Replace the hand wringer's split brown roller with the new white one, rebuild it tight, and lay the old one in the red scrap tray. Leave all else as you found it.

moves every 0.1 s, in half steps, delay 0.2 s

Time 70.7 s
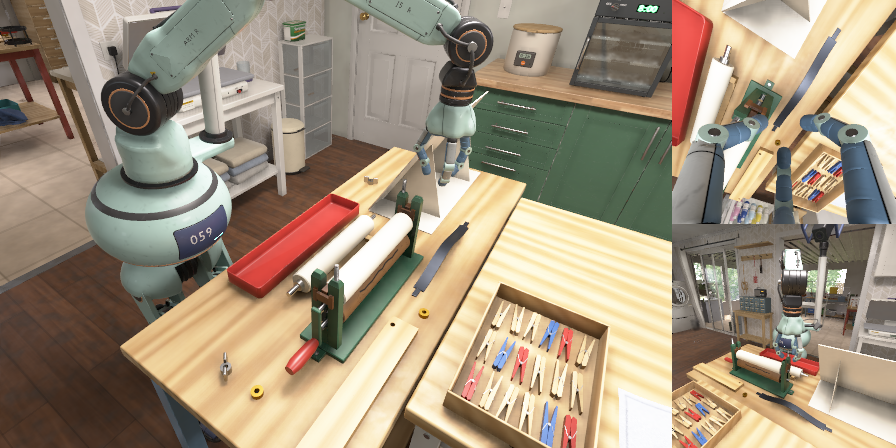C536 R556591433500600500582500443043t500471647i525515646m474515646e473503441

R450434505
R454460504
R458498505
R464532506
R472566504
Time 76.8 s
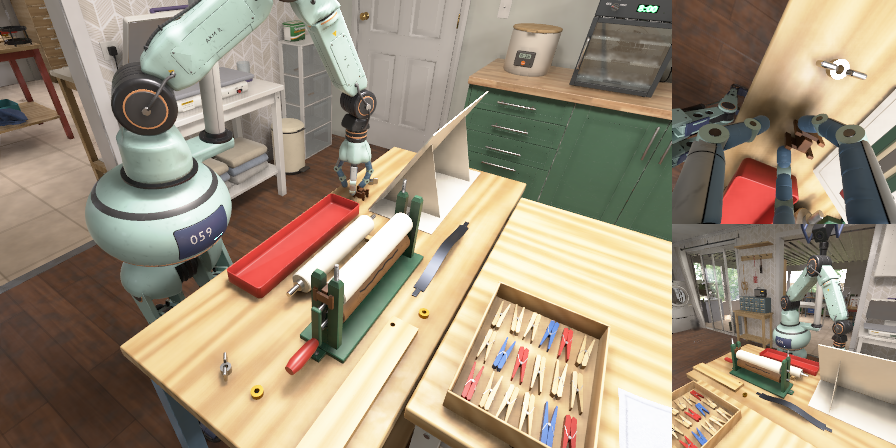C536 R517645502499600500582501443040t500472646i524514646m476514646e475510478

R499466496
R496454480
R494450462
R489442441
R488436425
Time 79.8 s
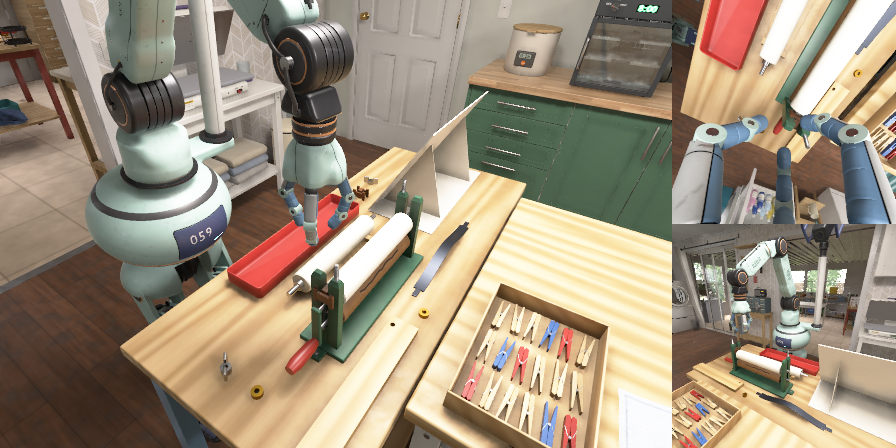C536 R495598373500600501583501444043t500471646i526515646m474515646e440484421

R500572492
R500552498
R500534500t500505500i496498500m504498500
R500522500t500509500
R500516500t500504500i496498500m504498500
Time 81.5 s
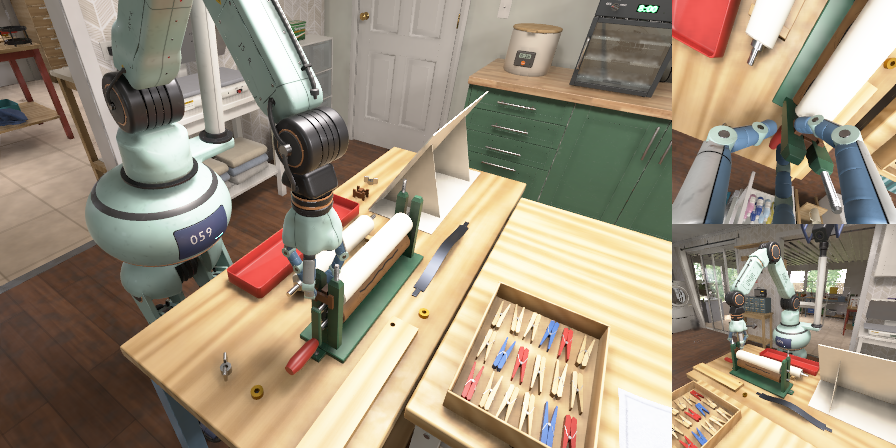C536 R494615371500600500582500443026t500482645i520511646m480511646e448492413

R500466500
R498452502
R498446500
R500446500
R500446500
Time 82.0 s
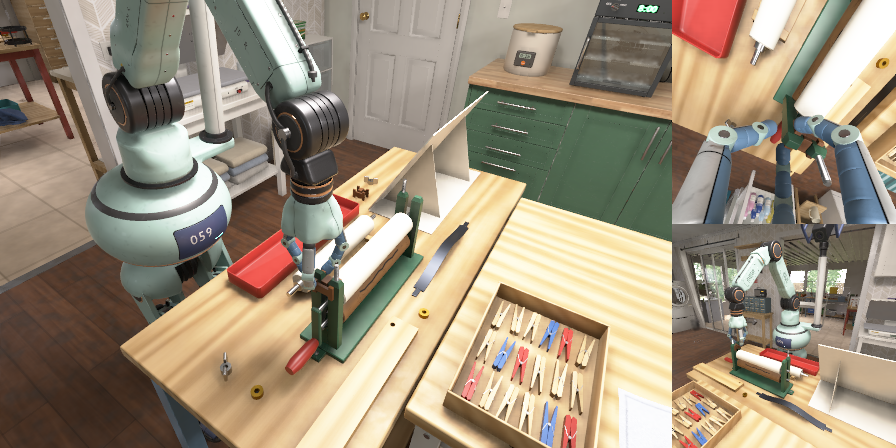C536 R494607371500600500583500444026t500482645i520510646m480510646e444488416

R500446500
R500448498
R491468498
R480490494
R460520486
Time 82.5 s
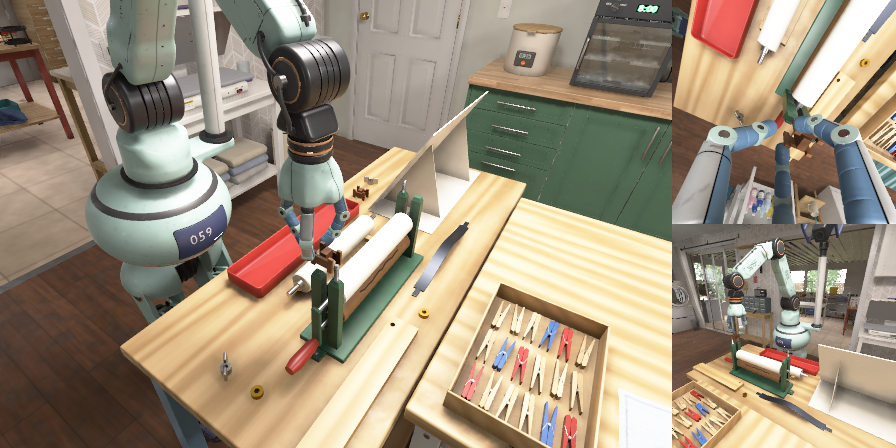C536 R494592370500600500583500444025t500482645i520510646m480509646e439484421

R440548480
R436570479
R436584479
R443594482
R452598486
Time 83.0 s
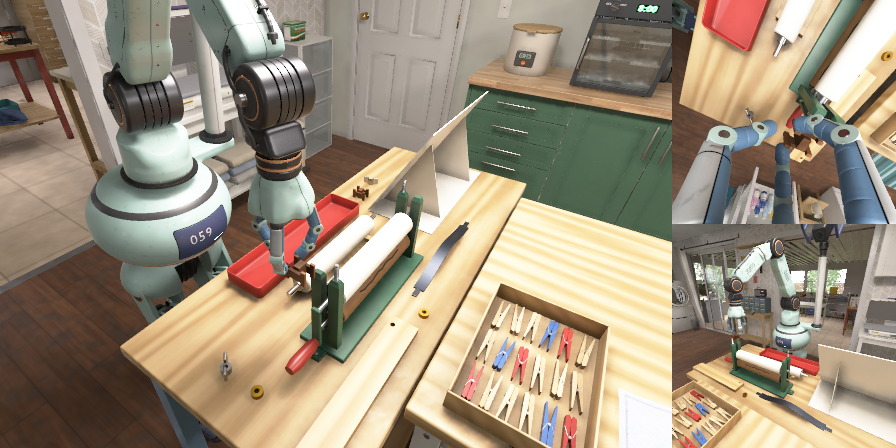C536 R481604366500600501583501444025t500482645i520510646m480509646e437486415

R461604490
R470604492
R480592494
R489578496
R496558499
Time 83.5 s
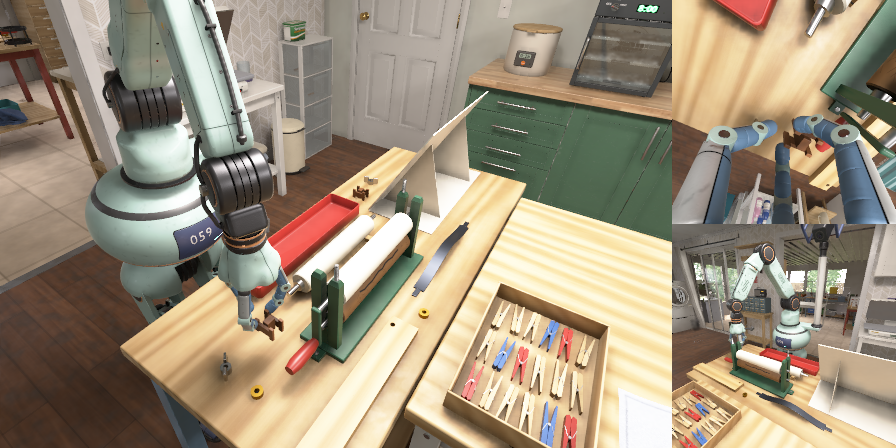C536 R469631363500600501583501444025t500482645i520510646m480509646e443497400

R500536500
R500524502
R500518500
R500510500t500498501i497500499m503500499
R500504500498498500500t500493501i501503500m499503500
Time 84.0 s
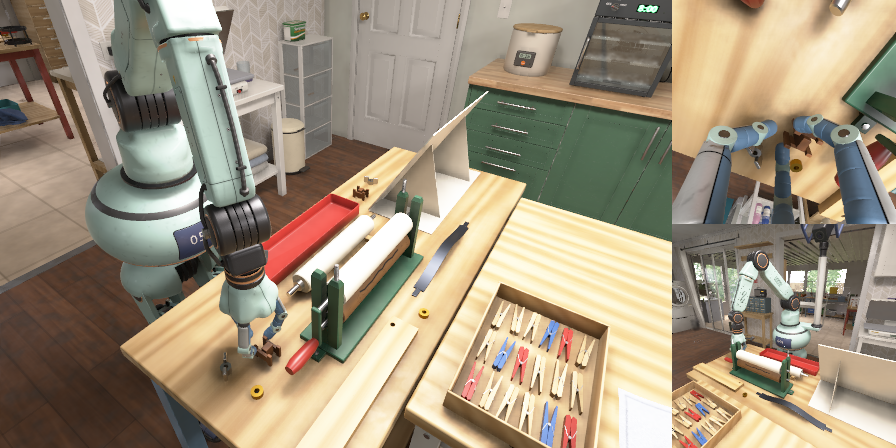C536 R469644363500600501582501443025t500482645i520510646m480509646e447504395

Rt500490501i504504500m496504500
R500500500500500500500i504504501m496505501
hold
Ri501501500m499501500
R500498500t500494501i505503500m495503500
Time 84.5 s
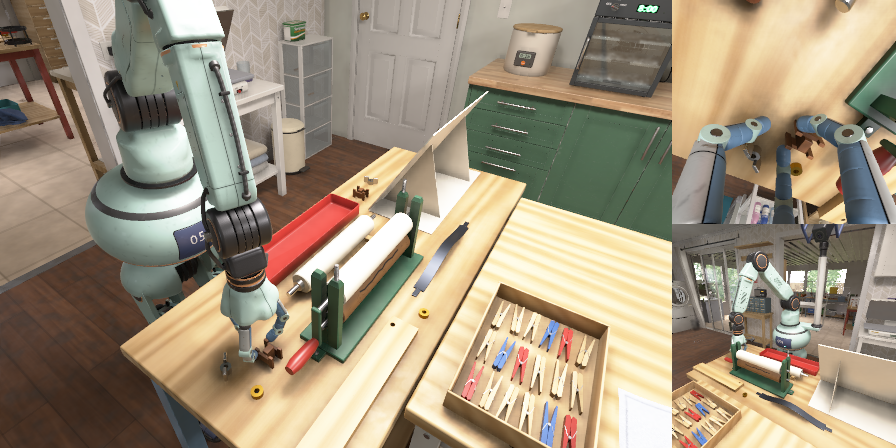C536 R469645363499600500583500444039t500473646i524513647m476514647e447504395

R500482500t500482501i515509500m485509500
R500460500t500477500i520512500m480511500
R502434502
R505414503
R509398506
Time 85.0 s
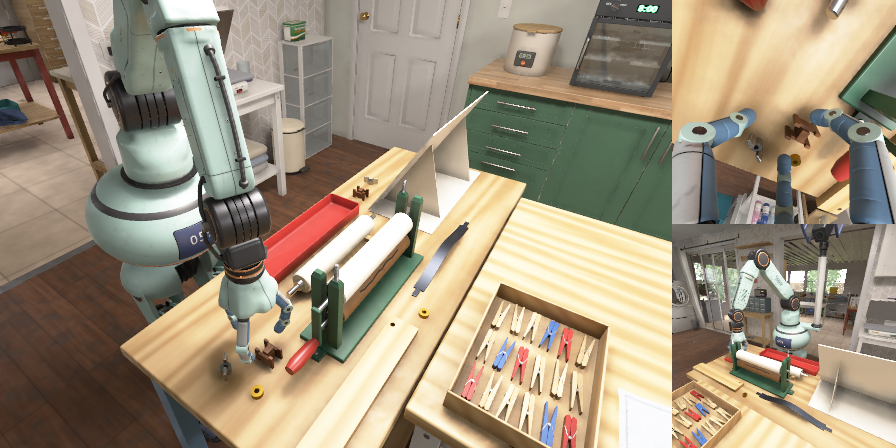C536 R469637362500600500583500444081t500450647i542524647m458524647e444498399

R514396509
R525398513m499501500
R535404519
R549408526
R560420532
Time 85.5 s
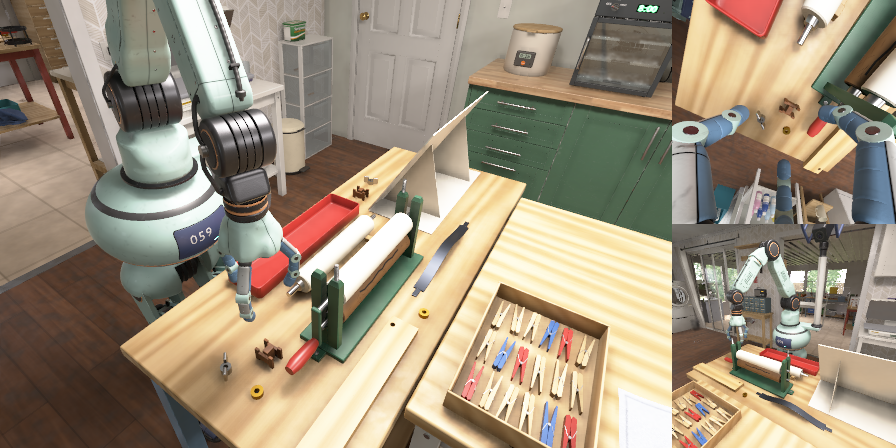C536 R474609366500600500583500444088t500448646i545526647m455526647e436485415

R572438540
R581456544
R590476548
R593496552
R591516552
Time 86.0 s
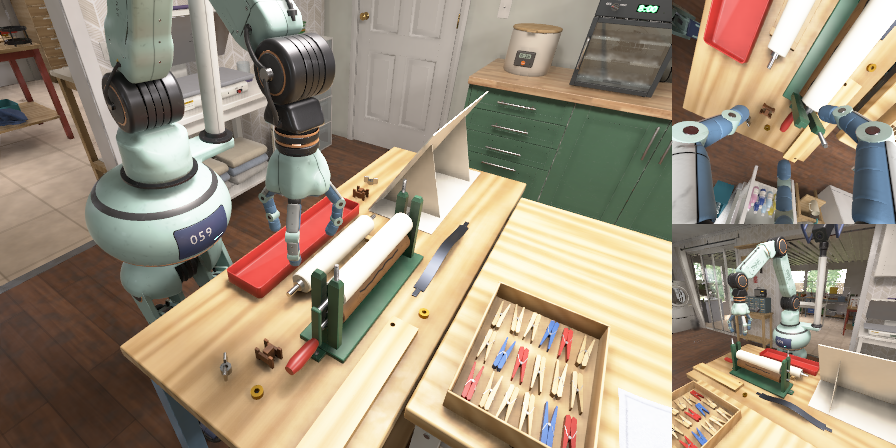C536 R495593377499600500583501444088t500448646i545526647m455526647e439483424

R589532551502502498500
R583548546
R574560541
R558570533
R537574521
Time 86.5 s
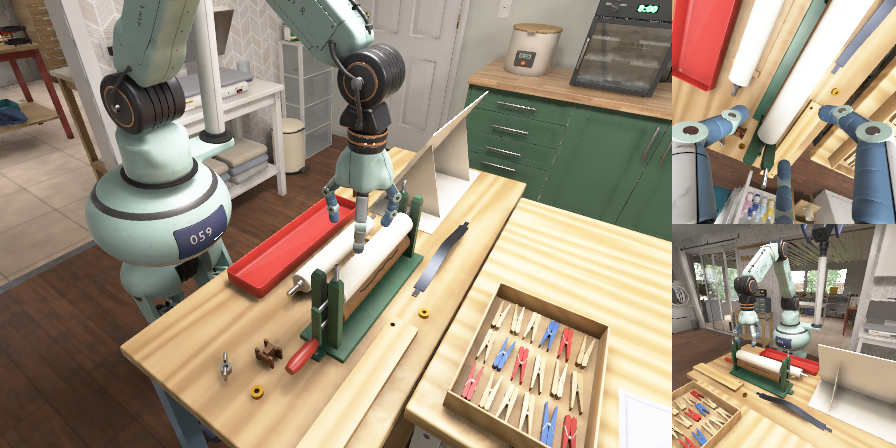C536 R518603390499600500582501443088t500448646i545526647m455526647e454491424

R519566510
R505556503
R500542500
R498530500t500506500i495497500m505497500
R500522500t500512500i490494500m510494500
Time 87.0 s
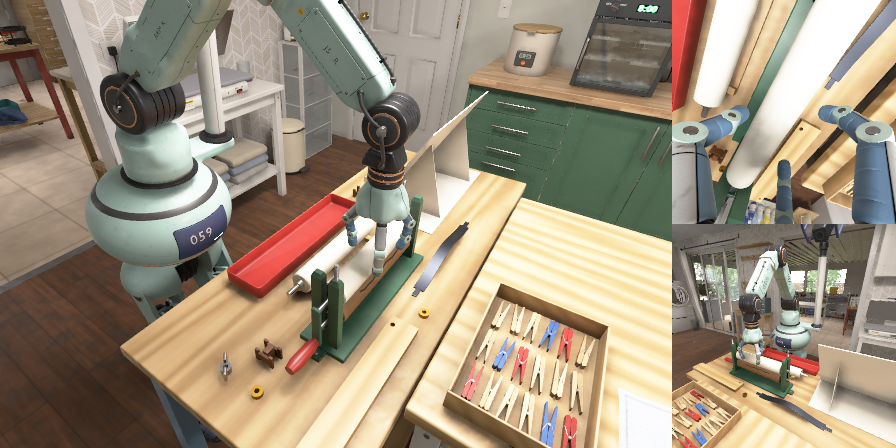C536 R523619393499600500582501443088t500448646i545526647m455526647e464499421

R500518498t500512500i490494500m510494500
R500510498t500512500i490494500m510494500
Rt500498500i489494500m511494500
Ri489494500m511494500
Ri501500500m511493500
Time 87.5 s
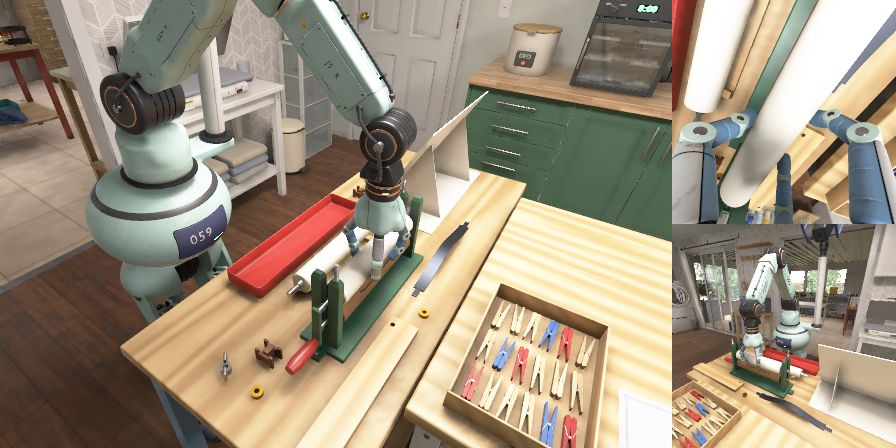C536 R523623394500600501582501443062t500457647i532519647m468519647e465501420

Rt500507499i497497499m503497499
Rt500518497i484490493m514491493
Rt500527493i472484486m524485486
Rt500529491i474483485m526483484
Rt500532490i482483489m519482488
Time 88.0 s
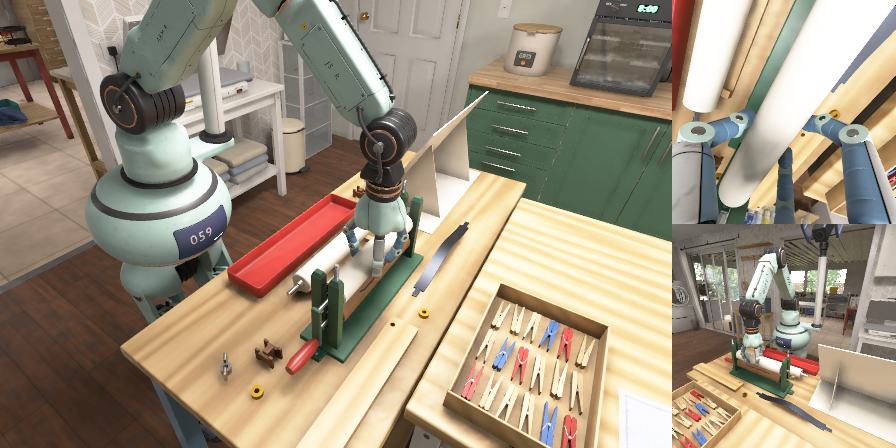C536 R523623393500600500582500443044t500457647i518515644m482515644e465501420

Ri491483493m510482492
Rt500531490i493482494m506482494
Ri493481493m506481493
hold
Ri494480493m505480493
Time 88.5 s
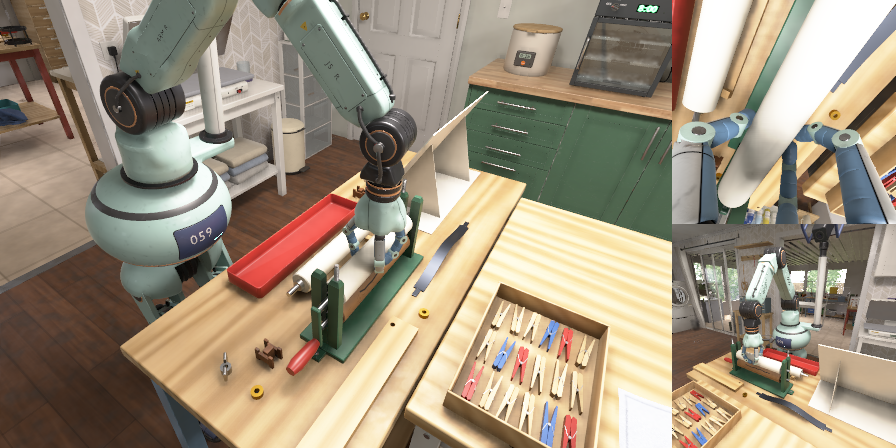C536 R523623393500600500582500443037t500456647i512513642m489514642e465501420

hold
Ri496480493m504479493
hold
Ri497479494m502479494
hold
R498498500t500532489i499479494m501479494
hold
Ri500478494m500478494
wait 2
R498480502
R498462502i501478494m499479494
R498446502
R498436500
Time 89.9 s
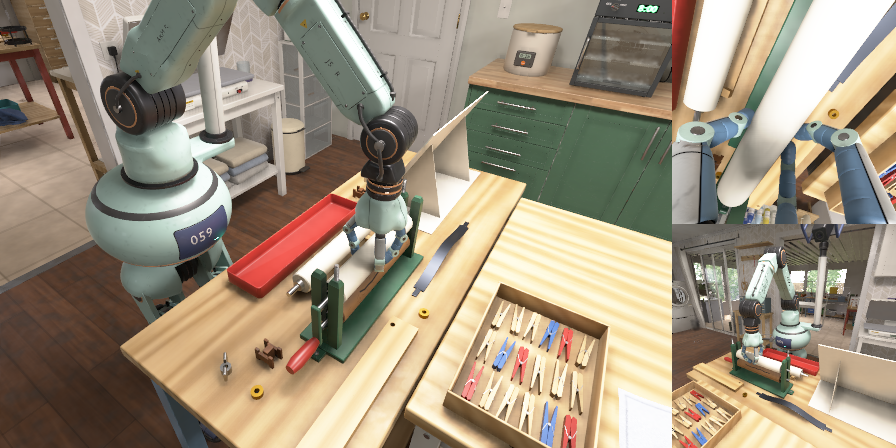C536 R523620393500600500582500443037t500455647i512513643m488513643e464499421

R498434500
R498436500
R498440502
R498440502t500533491i484486488m514486489
R498444500
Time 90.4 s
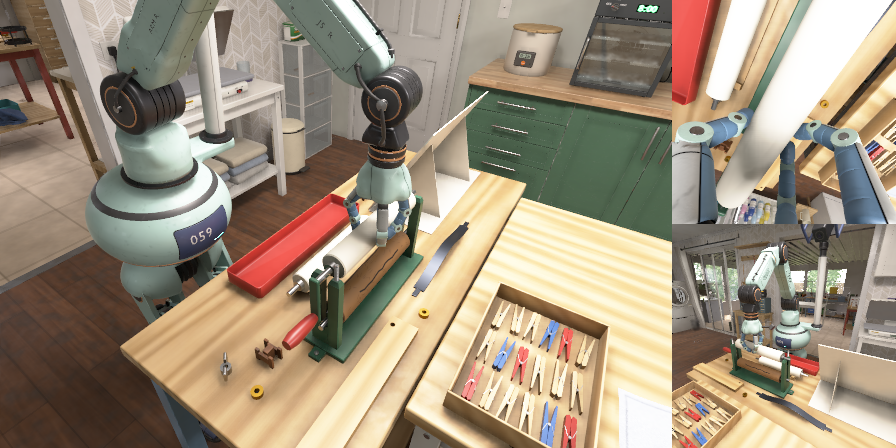C536 R523604393500600500582500443037t500455647i513512643m488512642e457493424

R493450497500502502500
R472464492500510502500
R446482487500520500500t500530490i489483489m512483489
R422502480500528500500
R405516477502534502500
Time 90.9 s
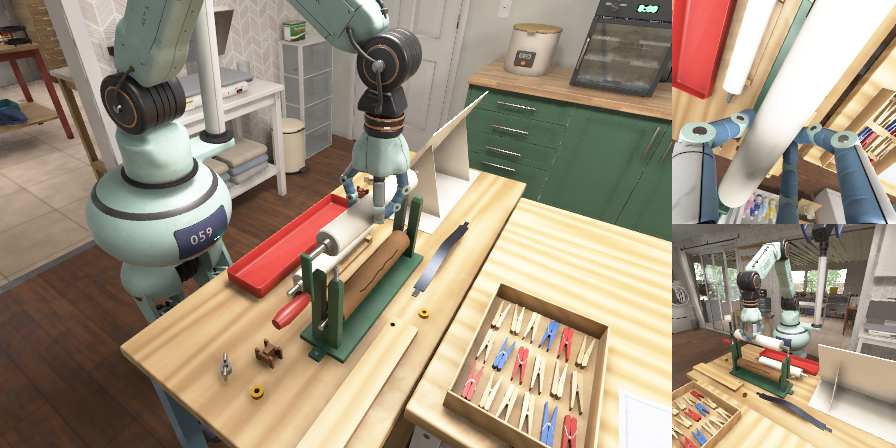C536 R517595392500600500578500437036t500457647i509514641m490515642e450487426

R399528477502536502500
R399532477500536502500
R401536476500534502500i489484490m512484490
R403538476500534502500
R405542475500532502500
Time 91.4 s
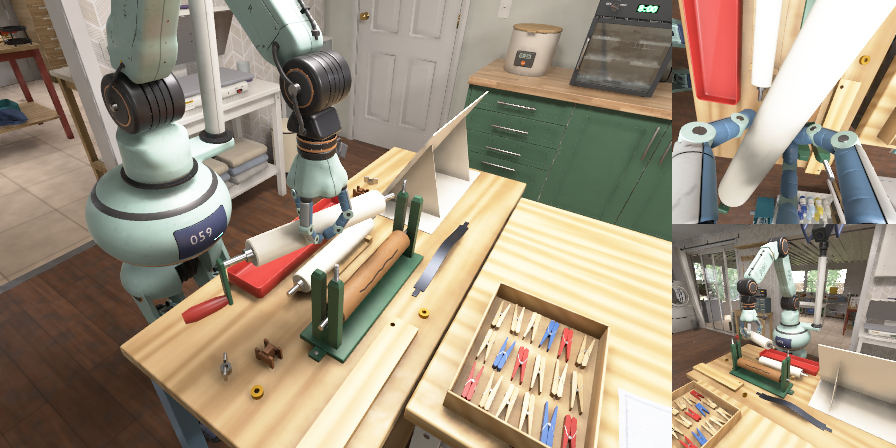C536 R490603385501600501553500415035t500457647i508514641m491514641e439482425

R403546478500530502500
R408546479500530502500
R408550479500530502500
R409552478500526502500
R411556478498524502500
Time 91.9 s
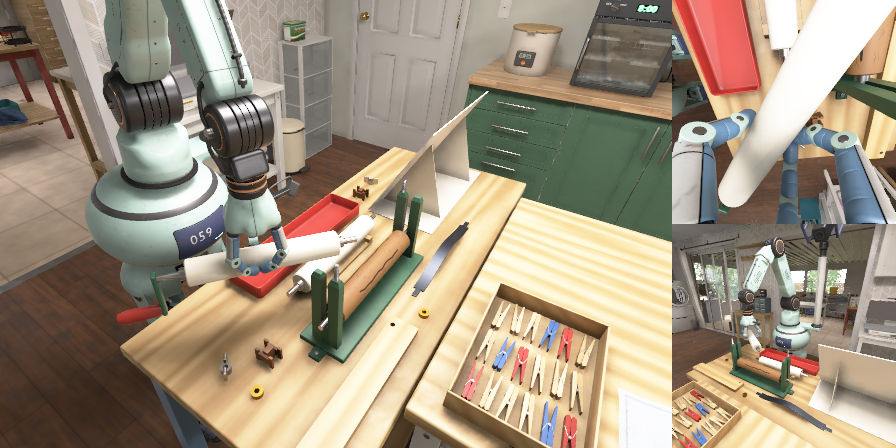C536 R465618379500600501526501404035t500457647i508514641m491514641e434483418

R414562480498520502500
R422564482500516500500
R438562487500510500500
R457556489500504502500
R476544495
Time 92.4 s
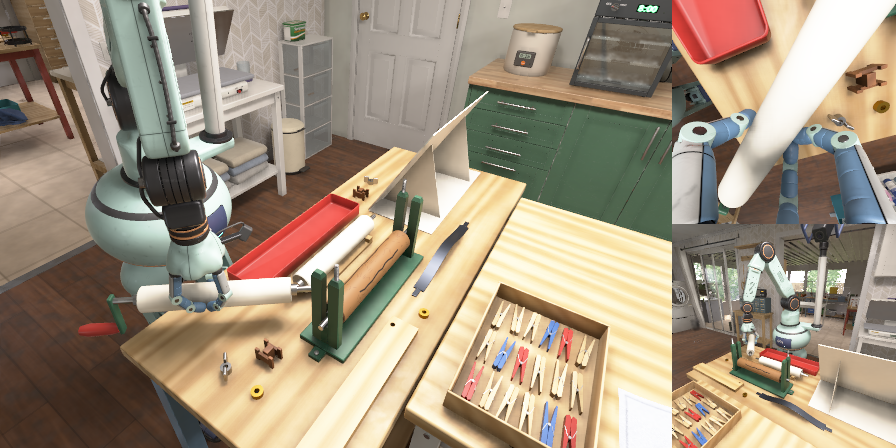C536 R443635373501600500509500400035t500457647i508514641m491514641e432491402

R492530500
R500518500
R500516502i488486491m512486491
R500508502t500522494i497492497m503492497
R500500500t500505499i517503504m483503504
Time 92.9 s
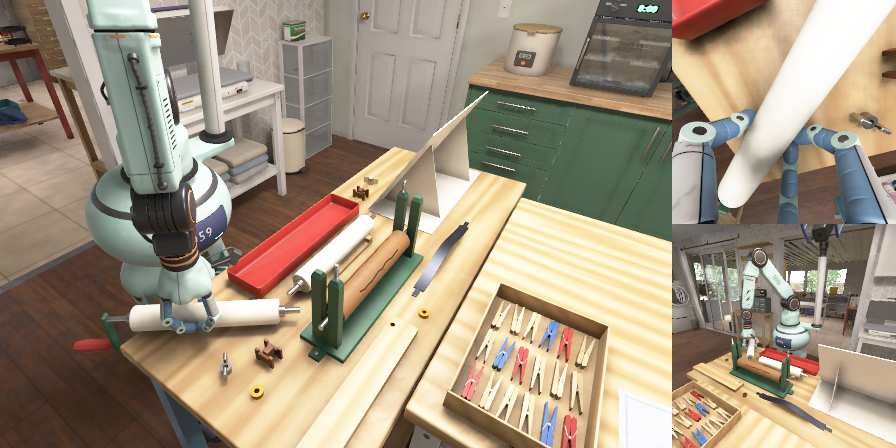C536 R440645373500600500509500400035t500457647i508515641m492515641e434498393

R500498500t500493500i532511506m468511506
Rt500491500i535512505m465512505
Rt500491500i528508501m472508501
Rt500496500i511502500m489502500
R500498500t500499500i502499500m498499500
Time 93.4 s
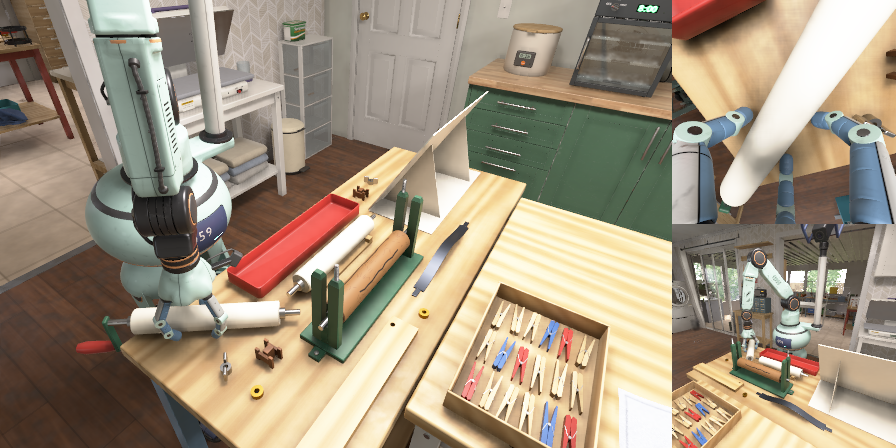C536 R440645373500600500509500400084t500449647i542526647m457526647e434498393

R500482500t500501500m502499500
R500464500t500499500i499500500m501500500
R500448500t500499500i500501500
R505436503500498500500
R522424508500492500500
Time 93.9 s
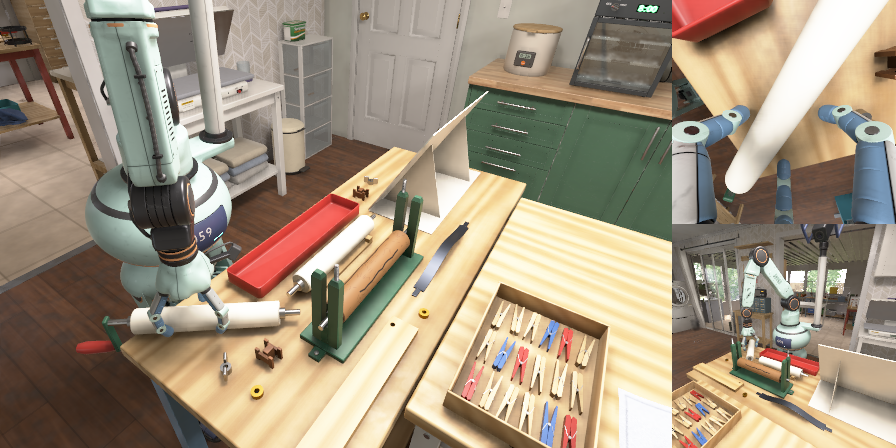C536 R440638373500600500509500400088t500448647i545526647m455526647e432493399

R541418512500486500500
R561424516502480500500
R574432519502474500500
R582440521500470500500
R587446524500470500500
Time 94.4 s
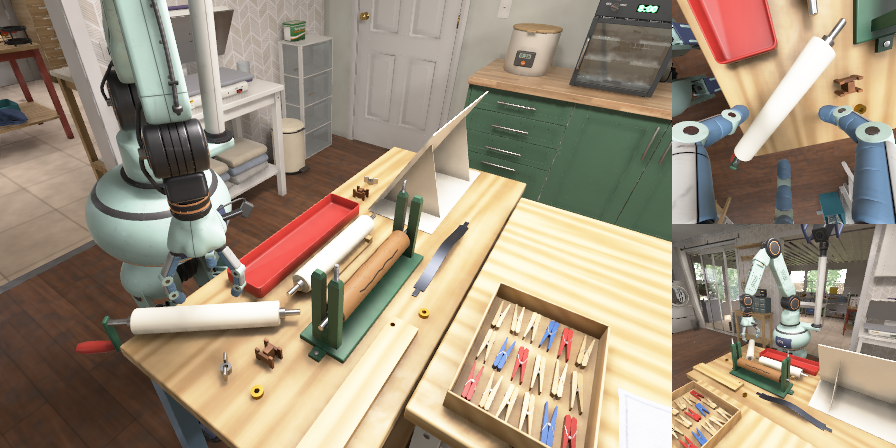C536 R453617376500600500524500403088t500448647i545526647m455526647e429482417

R591454525502470500500
R595460525502468500500
R598468526502466500500
R598474526502468498500
R600480528502468498500
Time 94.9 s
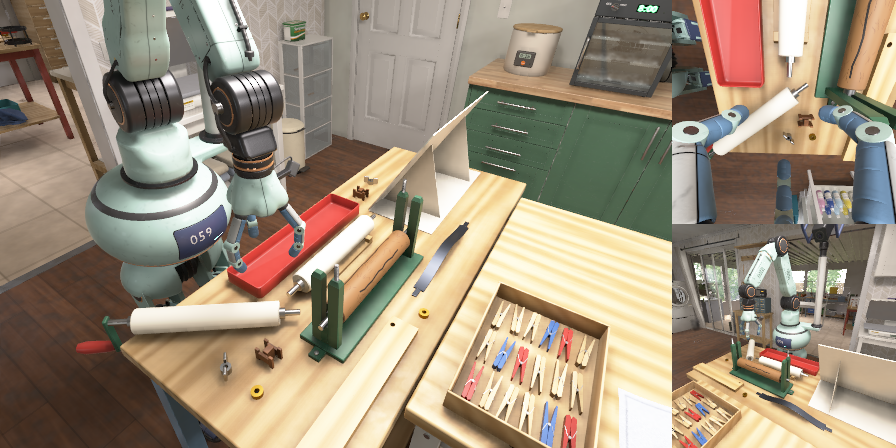C536 R478605383499600500552500415088t500448647i545526647m455526647e434480425

R600488528502468498500
R600498528502470500500
R600508528502472500500
R598522526500474498500
R593538525500478498500
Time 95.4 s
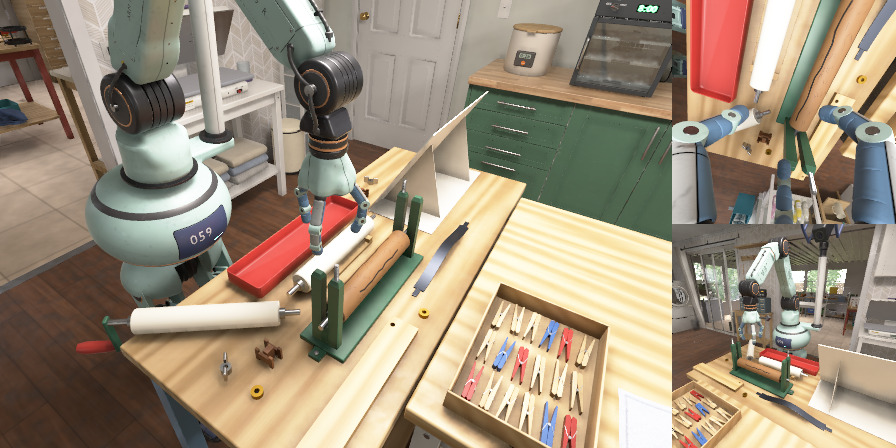C536 R505603391499600501574501433088t500448647i545526647m455526647e447486425

R578558522502484498500
R563576517502490498500
R539582510
R519578504
R506566501
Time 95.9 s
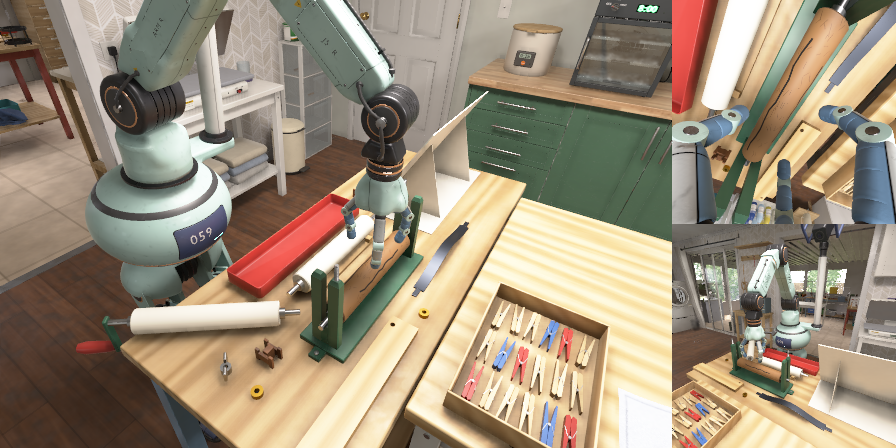C536 R524619396499600501583501444088t500448647i545526647m455526647e464499422

R500554500
R498540498
R498528498t500506500i495497500m505497500
R500520500t500512500i490494500m510494500
R498516500t500512500i490494500m510494500
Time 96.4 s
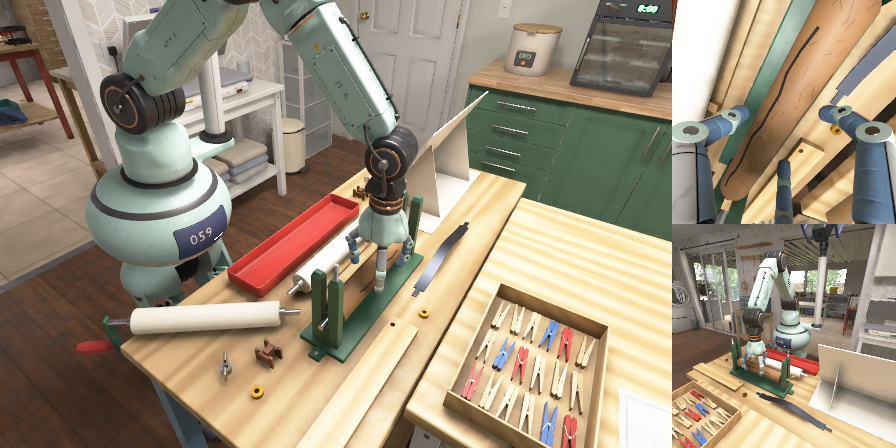C536 R525633396500600501582501443086t500449647i544526647m456525647e470507420

R500510500t500512500i490494500m511494500
Rt500498500i489493500m511494500
Ri489493500m511494500
Ri489493499m511493499
Rt500507499i496497498m504497498
